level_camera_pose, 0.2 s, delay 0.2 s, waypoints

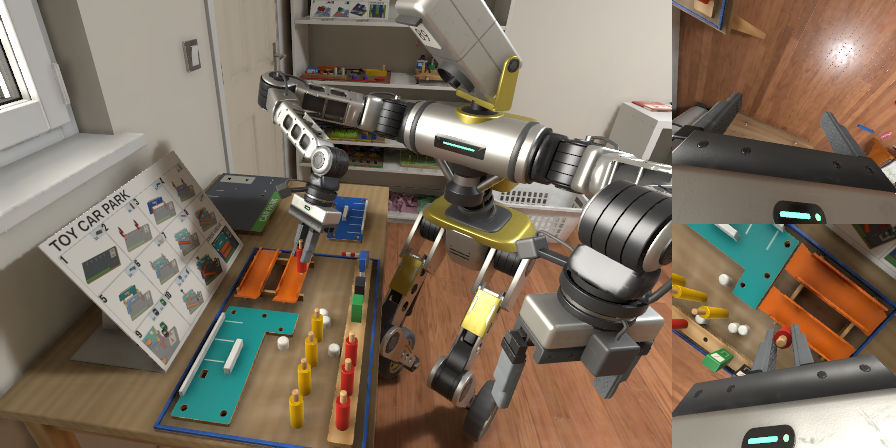R -66 501 707, -29 92 -26, -65 1 76, 21. L 244 372 278, -1 100 0, 99 0 11, 110. Base. Camera 613, 1 51 86, 100 -2 0
R483625427471592474435501576021 L561593319499600500599500511110 B500500500

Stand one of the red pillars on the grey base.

R464627452466592482455501589000 L561593320500600500599500510110
